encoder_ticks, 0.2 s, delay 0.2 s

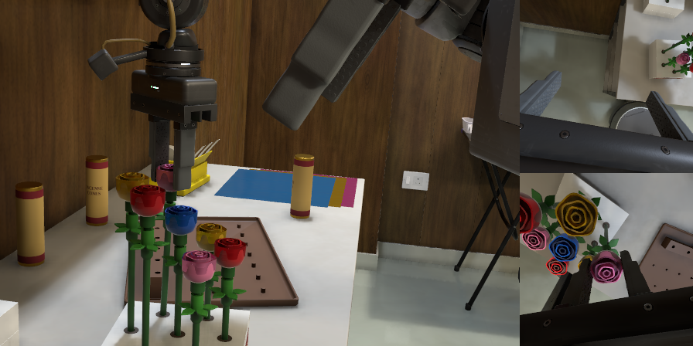R joints 115 8 -117 87 -68 26 -43, 561 -98 251, 0 0 -100, 52 -86 0, 36. L joints -30 128 49 122 -56 15 134, 509 312 408, 45 -22 -87, -45 -89 0, 110. Torso joints 783. Base. Camera 617 683 451, -20 -95 -24, -98 19 6
3354,2143,716,3041,1275,2341,1559,36,1711,3505,2611,3438,1407,2218,3574,110,783,0,0,2048

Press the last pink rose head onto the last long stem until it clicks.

3351,2133,711,3018,1275,2348,1547,31,1711,3505,2611,3439,1407,2218,3574,110,783,0,0,2048
